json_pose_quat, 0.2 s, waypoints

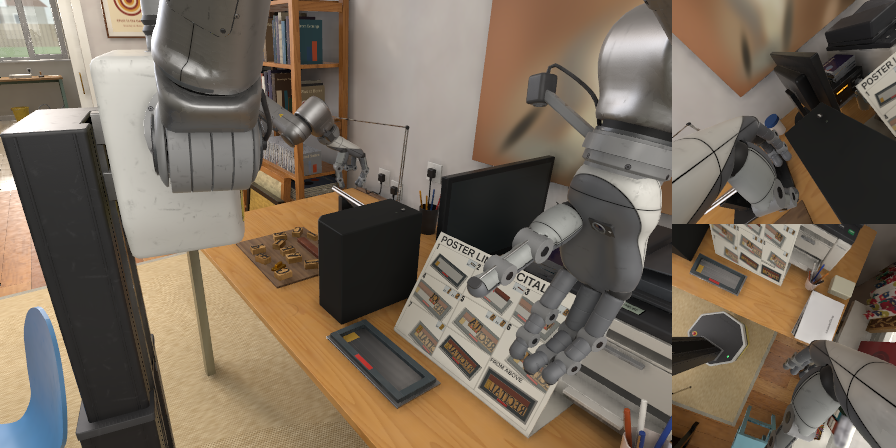R 278 -502 527, -79 1 -61, 61 0 -79, 104, tips 9 -10 133, 25 112 135, 7 113 135, -11 113 131. L 516 378 354, 0 0 -100, -100 -9 0, 38, tips 14 -23 134, 25 -77 135, 7 -78 135, -11 -44 71. Base. Camera 30 -735 750, 34 85 -40, 93 -37 0
{"right": {"position": [0.278, -0.502, 0.527], "rotation": [0.313, -0.637, -0.633, 0.309], "gripper": 0.104, "thumb": [0.009, -0.010, 0.133], "index": [0.025, 0.112, 0.135], "middle": [0.007, 0.113, 0.135], "ring": [-0.011, 0.113, 0.131]}, "left": {"position": [0.516, 0.378, 0.354], "rotation": [0.000, -0.739, 0.674, 0.001], "gripper": 0.038, "thumb": [0.014, -0.023, 0.134], "index": [0.025, -0.077, 0.135], "middle": [0.007, -0.078, 0.135], "ring": [-0.011, -0.044, 0.071]}, "base": [0.000, 0.000, 0.000]}

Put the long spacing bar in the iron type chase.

{"left": {"position": [0.508, 0.418, 0.315], "rotation": [-0.001, -0.744, 0.668, 0.001], "index": [0.025, -0.078, 0.135]}}
